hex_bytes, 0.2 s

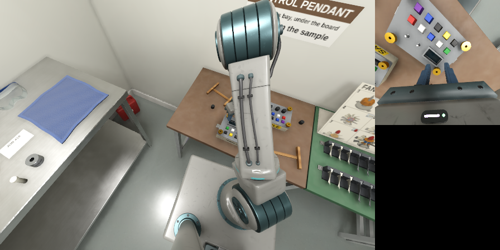R 240 686 414, 1 100 0, -94 1 -33, 33. Base. Camera 785, 0 88 47, 100 0 0

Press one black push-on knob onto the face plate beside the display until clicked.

60D86C8167E87FE58BB36800800800
